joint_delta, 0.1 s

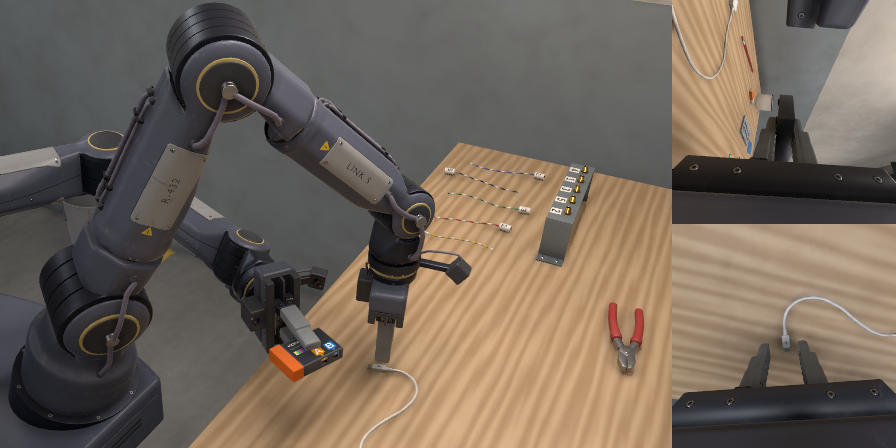R joints 32 11 -13 107 -15 49 -142, 307 -488 48, 0 0 -100, -96 -27 0, 33. L joints -27 99 63 74 23 25 -23, 157 -443 127, -59 -81 0, -1 0 100, 17. Torso joints 428. Camera -456 -742 689, 80 35 -49, 43 -90 5

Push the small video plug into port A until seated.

R500505499507493487502495 L500500500500500500500484
